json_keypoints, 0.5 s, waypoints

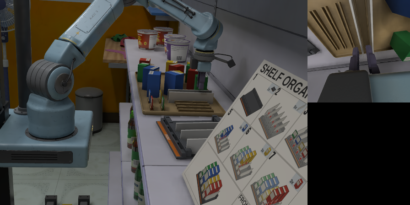R 551 37 71, 0 0 -100, 0 100 0, 16. Base. Camera 251 -1193 413, 11 94 -31, 99 -10 6
{"arm": {"points": [551.3, 36.9, 190.8, 550.8, 19.2, 70.7, 550.7, 55.2, 70.8]}, "base": [0.0, 0.0, 0.000]}

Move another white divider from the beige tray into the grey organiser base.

{"arm": {"points": [549.4, 39.5, 164.8, 549.1, 21.4, 44.8, 548.9, 57.4, 44.8]}, "base": [0.0, -0.5, 0.000]}
